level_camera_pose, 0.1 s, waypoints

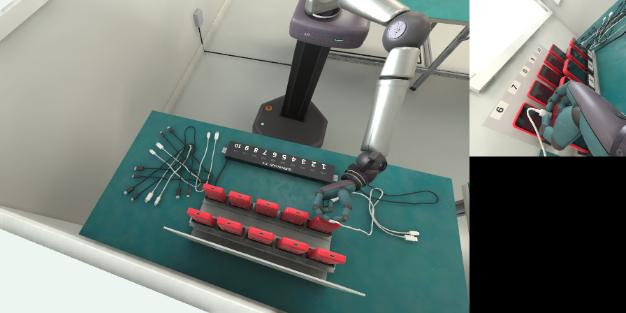R 221 604 102, -22 1 -97, -97 8 22, 2, tips 18 34 107, 19 56 110, 7 45 63, -10 43 56, -22 42 51. Base. Camera 754, -5 89 45, 100 6 0
R555651275478501403403508522002t500500500i500500500m500500500r500500500l500500500 B500500500

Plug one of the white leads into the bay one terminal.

R555650276473500404404506527000t501515491i503485490m500499500
